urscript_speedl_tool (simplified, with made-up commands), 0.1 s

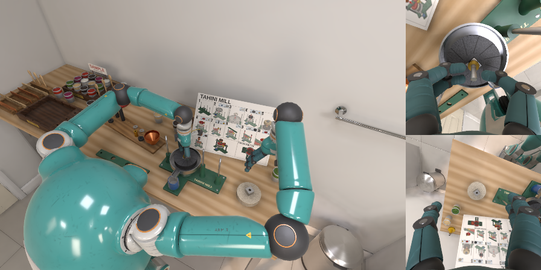R 241 617 458, 1 100 0, -99 1 11, 123, tips 0 -70 147, 12 70 148, -12 70 148. L -60 798 664, -1 100 -1, 31 0 -95, 25, tips 0 22 130, 12 -20 131, -12 -20 131. Base. Camera 926, 2 71 70, 100 -3 0

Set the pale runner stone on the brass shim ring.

right: speedl(in_tool([-0.076, 0.017, 0.239, 0.01, 0.01, -0.07]), a=5)
right: rq_move(7)
right: set_thumb([0.000, -0.018, -0.016])
right: set_index([0.000, 0.012, -0.009])
right: set_middle([0.000, 0.012, -0.009])
left: speedl(in_tool([-0.050, -0.064, -0.152, 0.00, 0.01, -0.09]), a=5)
left: rq_move(205)
left: set_thumb([0.000, 0.000, 0.000])
left: set_index([0.000, 0.000, 0.000])
left: set_middle([0.000, 0.000, 0.000])
set_base([0.000, 0.000, 0.00])
